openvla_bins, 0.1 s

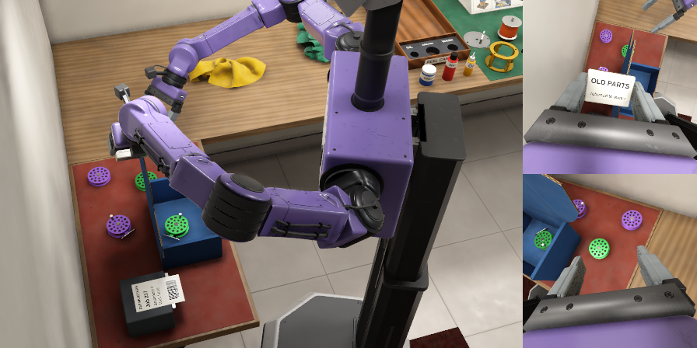R -303 -141 1805, -47 87 18, -77 -50 40, 83. L -293 -63 1449, -31 21 93, 92 -16 35, 69. Base. Camera 1429, 3 -66 -75

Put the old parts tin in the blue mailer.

128 128 128 128 128 128 226 144 125 135 126 127 125 157 128 128 128
